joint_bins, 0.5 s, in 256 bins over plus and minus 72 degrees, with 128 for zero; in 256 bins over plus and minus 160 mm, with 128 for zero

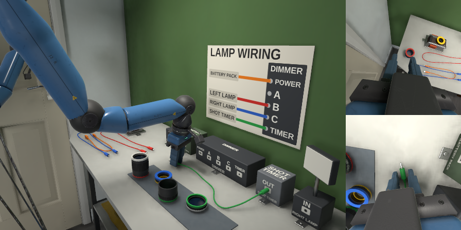R joints 26 17 77 9 -99 -117, 492 -381 15, 0 17 -99, 100 3 0, 24. L joints 29 0 137 28 -98 -26, 483 317 276, 70 -14 -70, -20 -98 0, 30. Torso joints 721. Base. Camera -183 -865 448, 77 57 -29, 59 -81 -2

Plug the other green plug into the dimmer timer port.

128 128 128 128 128 128 1 128 128 128 128 128 128 82 128 128 128 128
